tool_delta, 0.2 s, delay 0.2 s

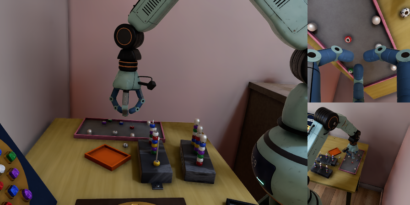R -71 266 715, 1 100 0, -85 1 -52, 19, tips 0 -17 132, 15 8 132, -15 8 132. Base. Camera 1150, 3 29 96, 100 -9 0

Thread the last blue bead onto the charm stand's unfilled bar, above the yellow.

R452494532500500514499t500500500i500500500m500500500 B500500500
